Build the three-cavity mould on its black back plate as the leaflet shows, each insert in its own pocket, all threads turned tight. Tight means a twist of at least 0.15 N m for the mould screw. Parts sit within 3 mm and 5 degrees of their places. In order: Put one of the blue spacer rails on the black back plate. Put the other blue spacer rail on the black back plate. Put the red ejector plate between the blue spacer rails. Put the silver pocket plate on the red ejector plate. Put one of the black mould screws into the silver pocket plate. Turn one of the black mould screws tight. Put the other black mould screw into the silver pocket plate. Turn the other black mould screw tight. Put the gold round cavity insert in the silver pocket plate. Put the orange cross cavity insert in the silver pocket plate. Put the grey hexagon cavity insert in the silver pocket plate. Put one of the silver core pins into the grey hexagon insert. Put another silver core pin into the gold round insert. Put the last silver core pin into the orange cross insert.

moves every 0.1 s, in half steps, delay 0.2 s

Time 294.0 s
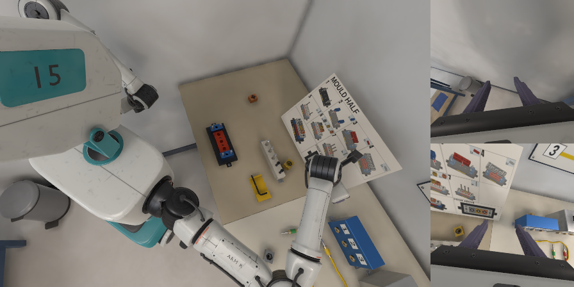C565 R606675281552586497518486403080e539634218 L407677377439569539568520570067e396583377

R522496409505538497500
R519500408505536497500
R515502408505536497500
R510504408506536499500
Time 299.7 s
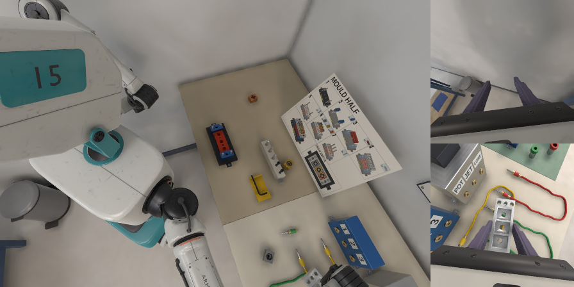C565 R595702208525592471425499434057e510628197 L407677377439569539568520570067e396584377

R486486567501464502500
R484488568502464499500
R481488567502464499500
R479488568500464500500
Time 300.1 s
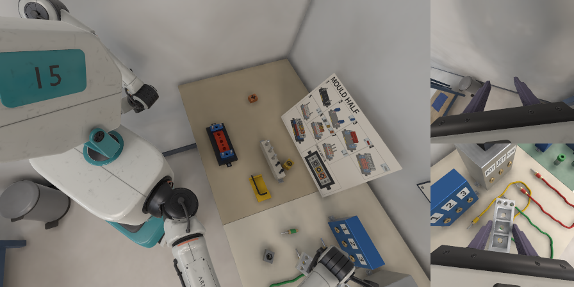C565 R593699223532592479447499415057e508627196 L407677377439569539568520570067e396584377

R479490568500464500500e499508498
R479490568500464500500
R477490567501464502500
R474492566501464502500
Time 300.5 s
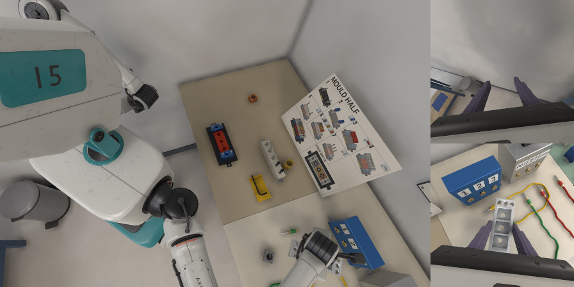C565 R588697238537592489472499404057e507628196 L407677377439569539568520570067e396583377

R472492567500464500500
R472492567502462499500
R472494567500462500500e510512502
R472492567500464500500
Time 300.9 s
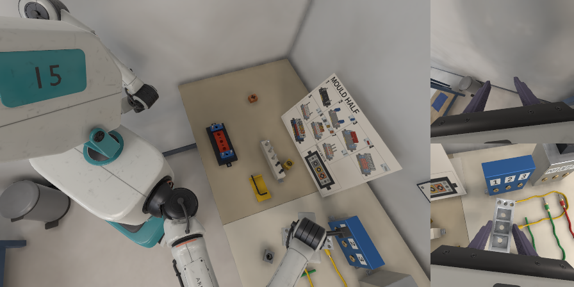C565 R582695255538592501504499400057e508628196 L407677377439569539568520570067e396583377

R472492567500464500500
R470494566500464500500
R467496565501464502500
R468494567503464501500
